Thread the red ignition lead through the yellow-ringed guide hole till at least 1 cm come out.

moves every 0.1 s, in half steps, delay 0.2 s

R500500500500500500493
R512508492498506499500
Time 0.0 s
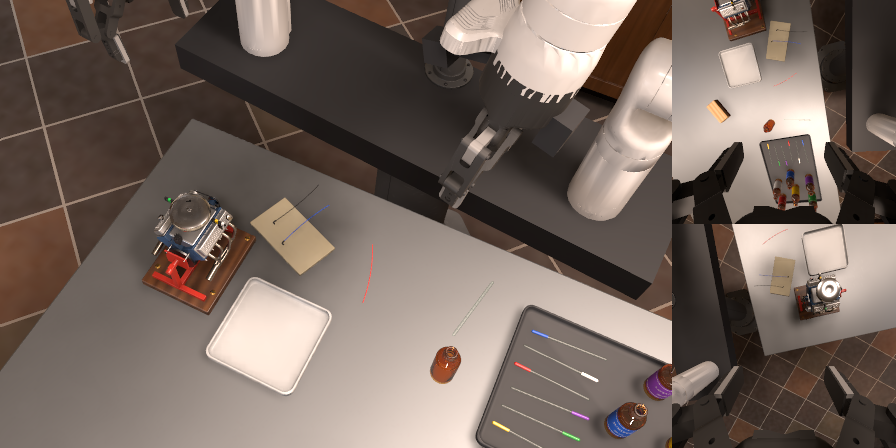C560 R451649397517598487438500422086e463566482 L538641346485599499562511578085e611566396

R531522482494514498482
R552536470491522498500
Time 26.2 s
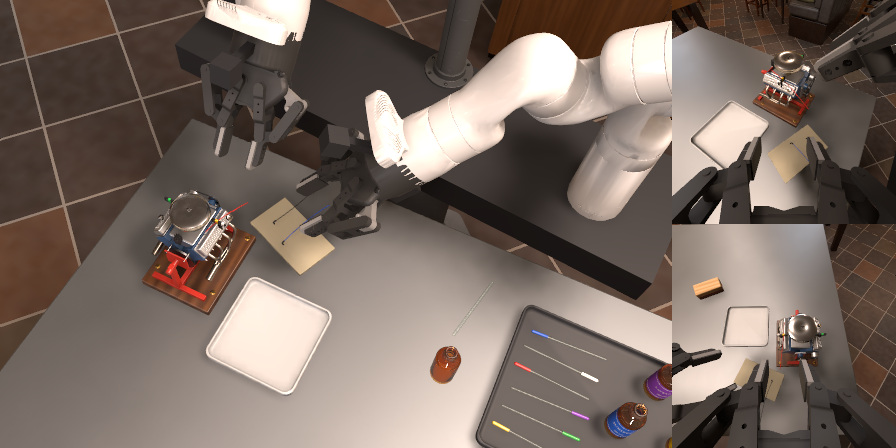C560 R475670373473579445411501545051e483566483 L497683361426567492490500599052e616583345

R504488508 L513490500500500494500
R504488508 L508486499e507472556
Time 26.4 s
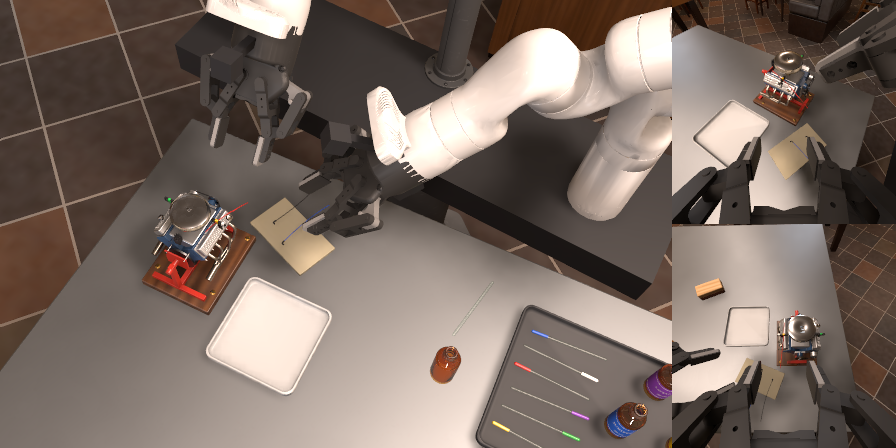C560 R476668374473579445411501545051e481566484 L499682361427568492490500599052e617579351

R503488505 L504484495e515498507
R503486505 L508488499500500497500e522516471
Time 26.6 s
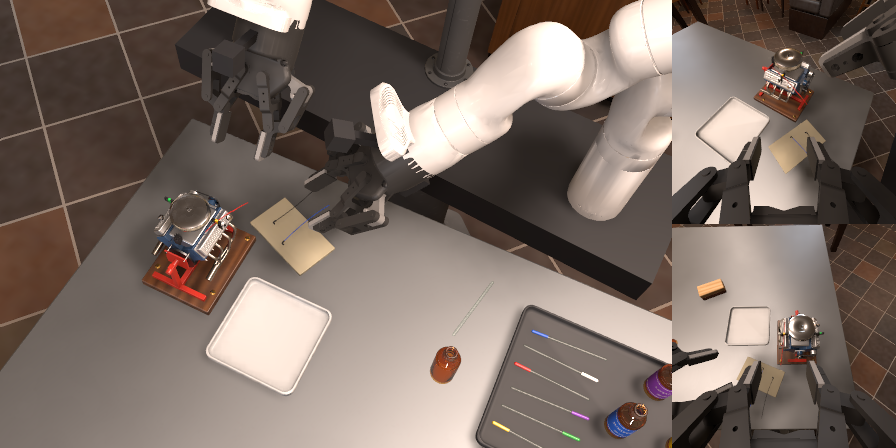C560 R476667374473579445411501545051e479566485 L499681361428569492490501599052e618576358

R504484508 L513488503502500494500e528526455
R507478511 L520484504502500491500e533530452
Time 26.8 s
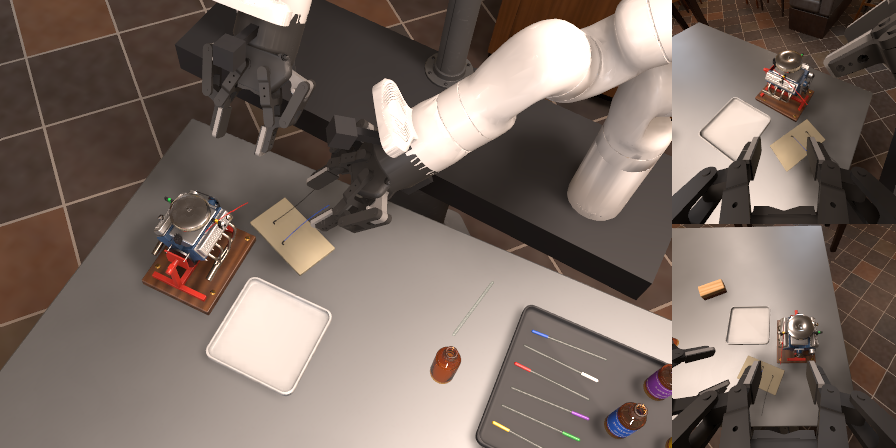C560 R476665375473579445411501545051e477566486 L500679361428569492490501599052e620577355

R510474513 L521478503502500491500e533528458
R507476514 L520478504501500493500e527524468
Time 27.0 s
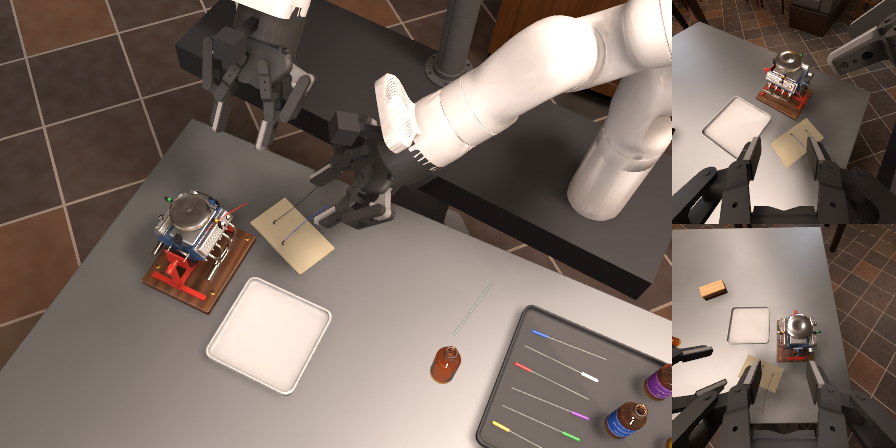C560 R477664376473579445411501545051e474565487 L502678361430571493490500599052e624580350

R504486508 L513488500500500494500e514514480
L503496500e502506491
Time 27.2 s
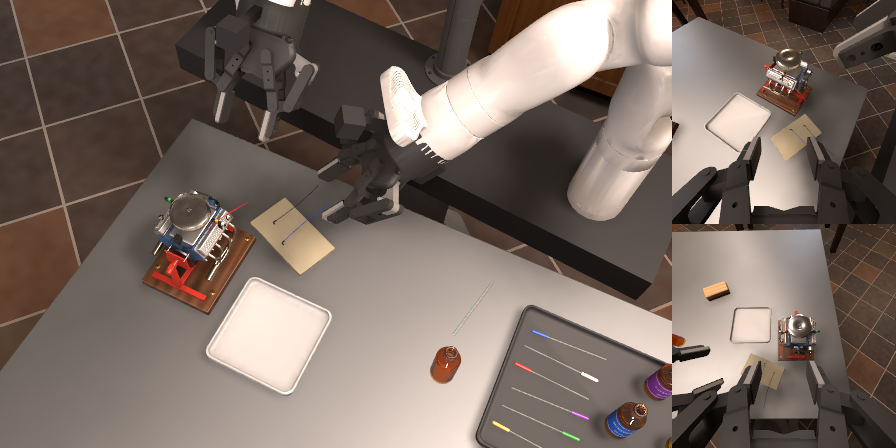C560 R478660378473579445411501545051e470565488 L505674362433574493490500599052e628583347

R500500500 Le498502496
hold
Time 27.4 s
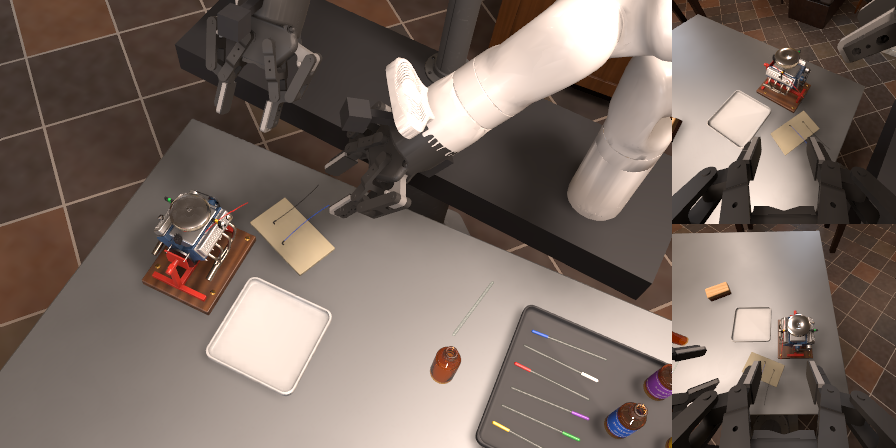C560 R478660378473579445411501545051e469565488 L505674362433574493490500599052e628583346

hold
hold
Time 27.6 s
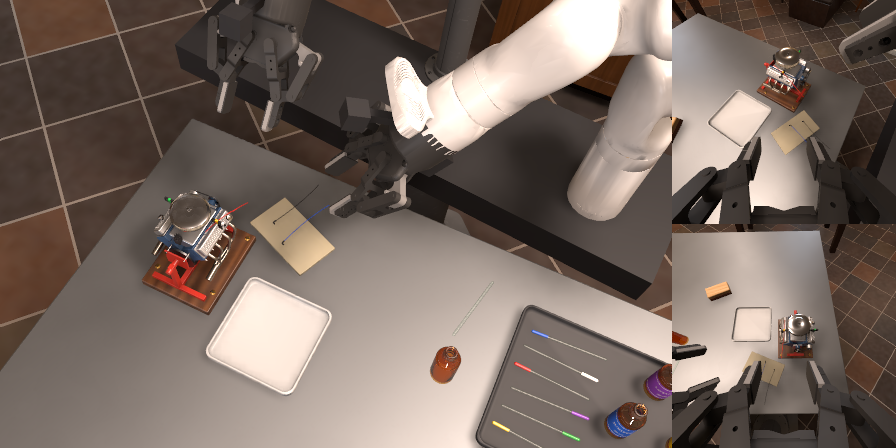C560 R478660378473579445411500545051e469565488 L505674362433574493490500600052e628583346

hold
hold
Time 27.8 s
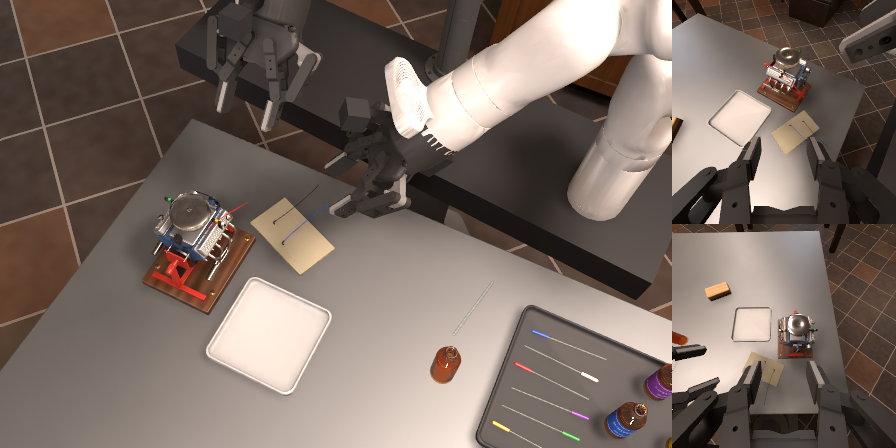C560 R478660378473579445411500545051e469565488 L505674362433574493490500599052e628583346

hold
hold
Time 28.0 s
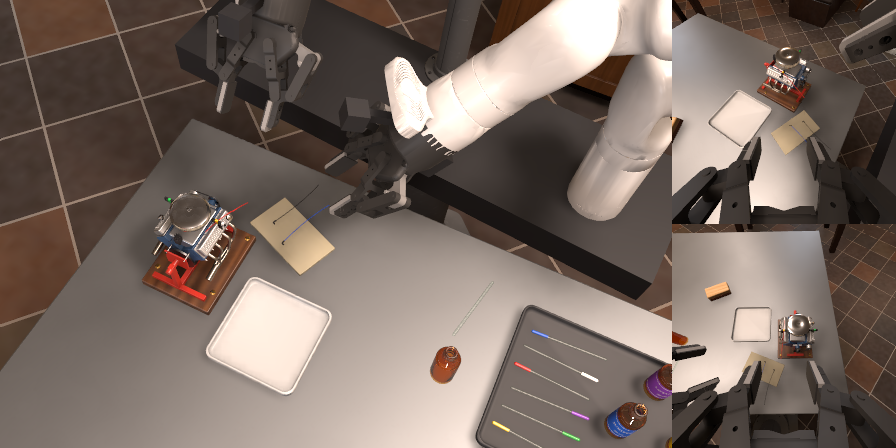C560 R478660378473579445411500545051e469565488 L505674362433574493490500599052e628583346

hold
hold
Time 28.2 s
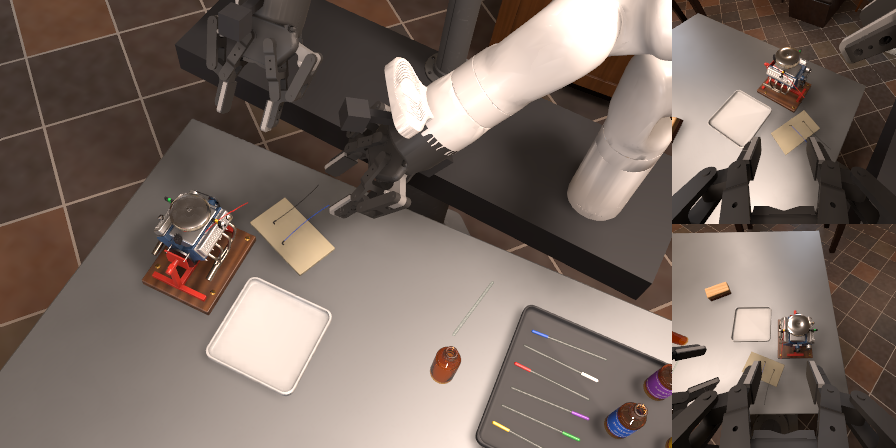C560 R478660378473579445411500545051e469565488 L505674362433574493490500599052e628583346

done
